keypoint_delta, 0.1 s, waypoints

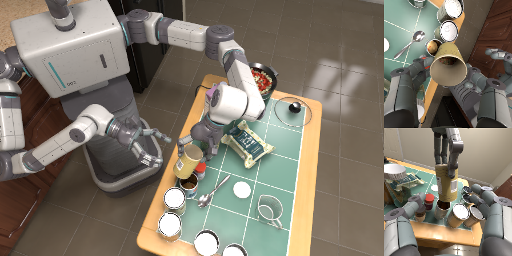R -87 752 397, 91 28 -32, -23 -31 -92, 88, tips 0 -53 145, 12 52 147, -12 52 147. L 8 746 379, -37 91 -18, -92 -38 -3, 53, tips 0 37 145, 12 -34 146, -12 -33 147. Camera 999, 1 84 54, 100 -1 0

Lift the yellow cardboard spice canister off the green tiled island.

R500500500500501505498498496t500500500i500500500m500500500 L500500500514506502487494500t500479496i500516497m500516497
